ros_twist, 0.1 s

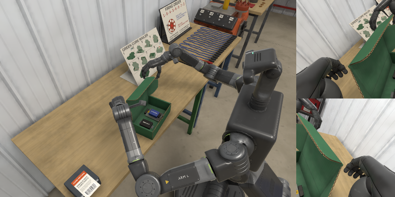R 602 -146 1011, 12 30 -95, 76 59 28, 62, tips 15 8 124, 21 86 125, 4 85 125, -13 86 122, -27 88 109. L 592 154 1010, 14 -29 -95, -79 55 -28, 63, tips 15 -8 124, 21 -86 125, 4 -86 125, -13 -86 122, -28 -87 109. Base. Camera 118 691 1796, 36 -61 -71, -86 -51 0

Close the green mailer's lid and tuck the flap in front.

right_twist: {linear: {x: 0.005, y: 0.000, z: -0.003}, angular: {x: 0.00, y: 0.00, z: 0.00}}
right_gripper: {position: 0.063}
right_thumb: {thumb_x: 0.000, thumb_y: 0.000, thumb_z: 0.000}
right_index: {index_x: 0.000, index_y: 0.000, index_z: 0.000}
right_middle: {middle_x: 0.000, middle_y: 0.000, middle_z: 0.000}
right_ring: {ring_x: 0.000, ring_y: 0.000, ring_z: 0.000}
right_little: {little_x: 0.000, little_y: 0.000, little_z: 0.000}
left_twist: {linear: {x: 0.005, y: 0.000, z: -0.003}, angular: {x: 0.00, y: 0.00, z: 0.00}}
left_gripper: {position: 0.063}
left_thumb: {thumb_x: 0.000, thumb_y: 0.000, thumb_z: 0.000}
left_index: {index_x: 0.000, index_y: 0.000, index_z: 0.000}
left_middle: {middle_x: 0.000, middle_y: 0.000, middle_z: 0.000}
left_ring: {ring_x: 0.000, ring_y: 0.000, ring_z: 0.000}
left_little: {little_x: 0.000, little_y: 0.000, little_z: 0.000}
cmd_vel: {linear: {x: 0.000, y: 0.000}, angular: {z: 0.00}}
